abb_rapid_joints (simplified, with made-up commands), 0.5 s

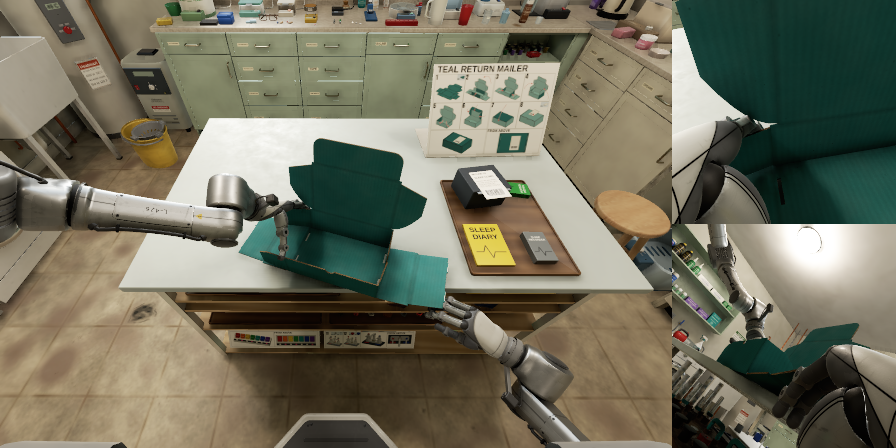R joints -19 37 -22 88 -26 51 44, 397 -245 761, 49 66 -57, 35 46 82, 40, tips 14 23 134, 25 79 135, 7 79 135, -11 79 132. L joints 66 55 -97 109 47 -28 91, 587 95 848, -31 -44 -84, -95 22 24, 104, tips 6 40 114, 25 -143 111, 7 -143 113, -11 -143 109. Torso joints 758. Base. Head 0 50. Camera 128 -1 1452, 64 0 -77, 0 -100 0
T_ROB_R: MoveAbsJ [-18.6,36.7,-22.3,87.8,-25.7,50.7,44.5], v10, fine, tool0;
T_ROB_R: g_MoveTo 40.2;
T_ROB_R: Set_thumb [14.0,22.5,133.9];
T_ROB_R: Set_index [25.2,79.1,135.3];
T_ROB_R: Set_middle [6.6,78.6,135.1];
T_ROB_R: Set_ring [-11.1,79.5,131.6];
T_ROB_L: MoveAbsJ [66.2,55.3,-97.3,109.4,47.3,-27.6,90.9], v10, fine, tool0;
T_ROB_L: g_MoveTo 103.7;
T_ROB_L: Set_thumb [5.7,39.7,114.2];
T_ROB_L: Set_index [25.2,-143.4,111.2];
T_ROB_L: Set_middle [6.6,-142.8,112.6];
T_ROB_L: Set_ring [-11.2,-143.2,108.7];
Set_torso [757.6];
Set_base [0.0,0.0,0.0];
Set_head [0.0,50.1];

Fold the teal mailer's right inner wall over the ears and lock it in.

T_ROB_R: MoveAbsJ [-16.8,49.4,-23.8,103.4,-28.9,41.2,58.0], v200, fine, tool0;
T_ROB_R: g_MoveTo 51.3;
T_ROB_R: Set_thumb [13.1,18.0,134.0];
T_ROB_R: Set_index [25.2,82.8,135.4];
T_ROB_R: Set_middle [6.7,86.5,135.1];
T_ROB_R: Set_ring [-11.1,84.2,131.6];
T_ROB_L: MoveAbsJ [63.0,55.0,-95.4,108.7,41.8,-27.1,92.4], v30, fine, tool0;
T_ROB_L: g_MoveTo 103.5;
T_ROB_L: Set_thumb [6.7,25.7,124.2];
T_ROB_L: Set_index [25.3,-141.7,111.8];
T_ROB_L: Set_middle [6.7,-142.2,112.5];
T_ROB_L: Set_ring [-11.3,-143.6,108.3];
Set_base [0.1,0.0,0.0];
